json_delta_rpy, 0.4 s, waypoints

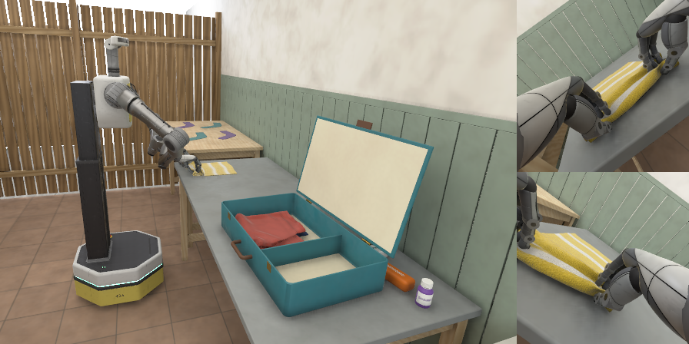R 492 -83 23, 37 11 -92, 91 14 39, 13, tips 16 34 135, 25 62 136, 6 65 136, -11 64 131. L 452 89 23, 39 -10 -92, -91 11 -40, 13, tips 16 -34 134, 26 -61 136, 6 -65 136, -11 -64 131. Base. Camera 185 -2140 685, 32 90 -30, 95 -32 5

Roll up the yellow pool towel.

{"right": {"position": {"x": 0.7, "y": -0.4, "z": 1.3}, "rotation": {"roll": -0.4, "pitch": 3.5, "yaw": -0.2}, "grip": 0.00, "thumb": {"thumb_x": 0.0, "thumb_y": 1.3, "thumb_z": 0.1}, "index": {"index_x": -0.9, "index_y": -7.8, "index_z": -0.8}, "middle": {"middle_x": 0.1, "middle_y": -9.0, "middle_z": -1.0}, "ring": {"ring_x": 0.0, "ring_y": -8.3, "ring_z": 0.2}}, "left": {"position": {"x": 4.8, "y": 0.5, "z": 0.5}, "rotation": {"roll": 0.7, "pitch": 4.2, "yaw": 0.5}, "grip": 0.00, "thumb": {"thumb_x": 1.1, "thumb_y": -5.2, "thumb_z": 0.0}, "index": {"index_x": -0.6, "index_y": 9.7, "index_z": -1.7}, "middle": {"middle_x": 0.1, "middle_y": 8.5, "middle_z": -0.5}, "ring": {"ring_x": 0.0, "ring_y": 7.8, "ring_z": 0.2}}, "base": {"forward": 0.1, "left": 0.0, "turn_left": 0.0}}
